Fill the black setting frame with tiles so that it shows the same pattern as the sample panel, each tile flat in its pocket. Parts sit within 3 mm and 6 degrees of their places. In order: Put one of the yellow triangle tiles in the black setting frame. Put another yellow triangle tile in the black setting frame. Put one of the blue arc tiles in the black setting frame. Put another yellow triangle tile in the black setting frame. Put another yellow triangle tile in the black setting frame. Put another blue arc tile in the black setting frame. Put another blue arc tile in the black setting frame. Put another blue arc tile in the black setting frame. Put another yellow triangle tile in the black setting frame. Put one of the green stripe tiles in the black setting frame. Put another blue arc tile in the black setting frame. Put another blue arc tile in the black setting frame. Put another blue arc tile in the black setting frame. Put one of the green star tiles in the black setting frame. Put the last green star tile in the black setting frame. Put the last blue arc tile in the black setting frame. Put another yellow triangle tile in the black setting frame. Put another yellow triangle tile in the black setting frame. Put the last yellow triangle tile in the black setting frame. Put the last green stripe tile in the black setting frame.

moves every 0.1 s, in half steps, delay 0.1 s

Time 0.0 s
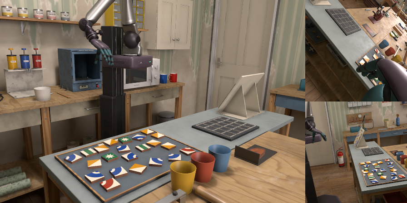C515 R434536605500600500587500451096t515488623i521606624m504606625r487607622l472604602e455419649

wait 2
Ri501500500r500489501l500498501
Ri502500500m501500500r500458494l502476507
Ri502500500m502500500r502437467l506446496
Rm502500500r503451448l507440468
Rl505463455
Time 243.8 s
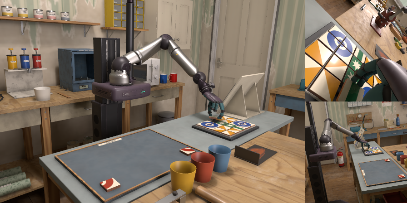C515 R592602573497598482566488425042t516518624i524575625m507575625r490543556l478542551e523504655

hold
Rt500512498
R496498498
R494498497
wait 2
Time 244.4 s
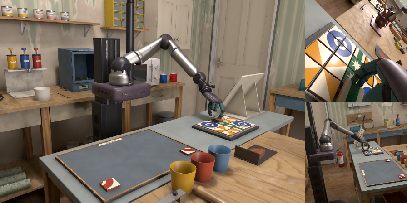C515 R591602573497598482566488425042t516518624i524575625m507575625r490543556l478542551e523504655

R496498499
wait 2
R494502499
R492506499
R492512501
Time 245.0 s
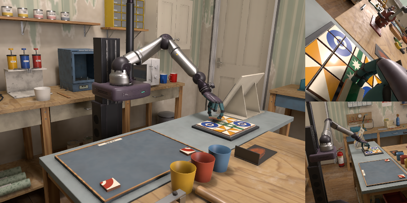C515 R591602573497598482566488426042t516518624i524575625m507575625r490543556l478542551e523504655

R494516501
R496518501500500502500
R496516499t499512498i500494499m499494498
R498510502
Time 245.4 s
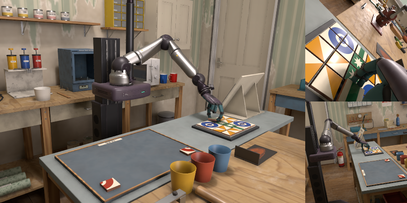C515 R590605573496598482566489426042t516518624i524575625m507575625r490543556l478542551e524505655

R497504506502500498500
R496502503507498491500
R494502501514498486500t500509499i500496500m500496499
R494502497512498485500t500503500i500498500m500498500
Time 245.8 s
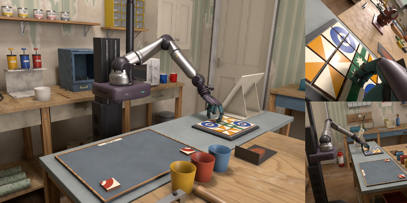C515 R591606574499599483566489426042t515518624i524575625m506575625r490543556l478542551e524505654

Rt500499500i500501500m500501500
Rt500497500i500503500m500503500
Rt500495500i500506500m500505500
Rt500495500i500507500m500505500r500498503l500499504
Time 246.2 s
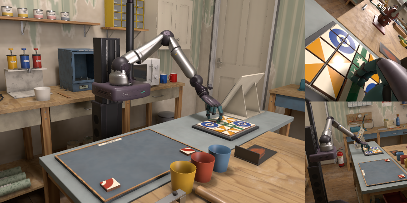C515 R590606573504599488566488426047t514515624i524576625m506578625r490543556l478542551e525499647

Rt501497500i500507500r500497504l500499503
Rr500500505l501498505
Ri499503500r500499503l500500503
Ri499500500r500500502l500501503
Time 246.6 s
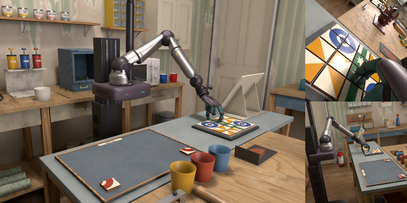C515 R590606573504599488566488426056t515511624i524584625m506582625r490541561l478540555e525499647

Ri500498500r500500502l500500502
Rr500500502
Rt500501500r500500502
Ri500499500r500500502l501500501
Rr500500502
R496496499
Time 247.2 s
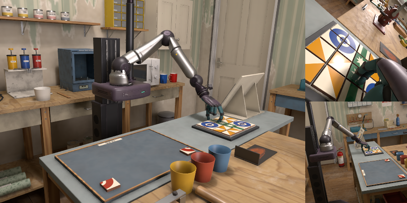C515 R590606573504599488566489426055t515512624i524582625m506582625r490541565l479540558e525499647

R496484499l500499501
R496470501
R498470502e488482500
Re493484495
hold
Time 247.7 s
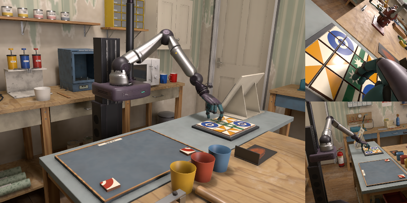C515 R590603574504599488566488426055t515512624i524582625m506582625r490541566l478539559e523497647

Re500490488
hold
Re500490486
hold
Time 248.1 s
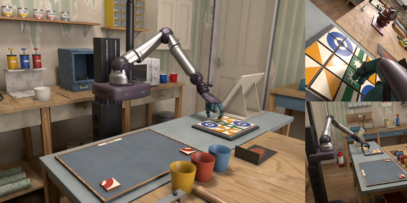C515 R590602574504599488566489426055t515512624i524582625m506582625r490541566l478539559e523495646

hold
R496492499t500495500i500505500m500505500e498486486
R490456501502500500500t500483500i500516500m500517500
R480410499t500477499i500520500m500523500
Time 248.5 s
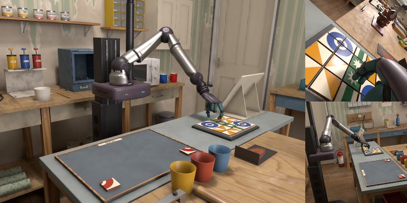C515 R590602574504599488566489426057t515511624i524583625m506583625r490541566l478539559e523493644

R464374501504500501500t500482498
R447360503506500501500i500508498
R433362506508500503500
R421368504510500503500m500501500
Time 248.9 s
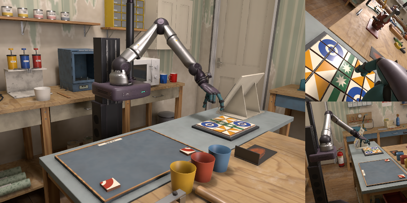C515 R586587574503599490566490425096t515488623i524604625m506605625r490541566l478539559e512479639

R415382505510500503500
R413394505510500503500
R415410505510500503500e372434443
R423426504510500503500e382448443
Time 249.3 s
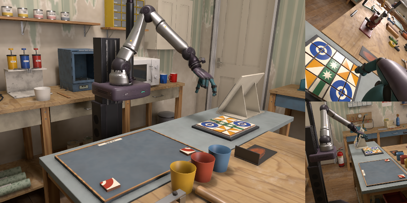C515 R574567575502600494566494425096t515488623i524602626m506606626r490541566l478539559e492463632

R437444502508500503500
R453462502506500503500
R472478500
hold
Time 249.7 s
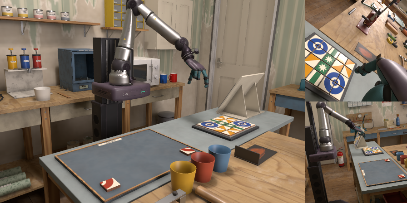C515 R564557575501600499566498425096t515488623i524602626m506606626r490541566l478539559e475456624

hold
R496498499
R496498499
hold
hold
